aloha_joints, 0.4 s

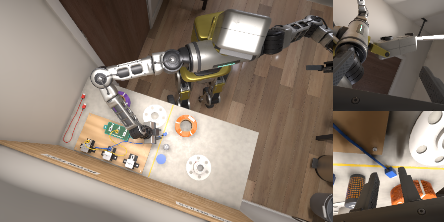R joints 75 93 -106 114 -74 50 106, 303 -344 42, 7 44 -89, -99 16 0, 33. L joints 135 118 -117 105 2 102 -140, 213 363 413, -11 -97 23, 32 19 93, 110. Torso joints 473. Base. Camera 423 -321 1187, -20 4 -98, 21 98 -1
[2.360, 2.063, -2.047, 1.830, 0.040, 1.773, -2.449, 1.00, 1.309, 1.626, -1.855, 1.989, -1.287, 0.868, 1.855, 0.30, 0.473, 0.000, 0.000, 0.000]

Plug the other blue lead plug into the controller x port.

[2.360, 2.063, -2.046, 1.830, 0.040, 1.773, -2.449, 1.00, 1.346, 1.623, -1.778, 2.109, -1.443, 0.980, 2.094, 0.33, 0.473, 0.000, 0.000, 0.000]
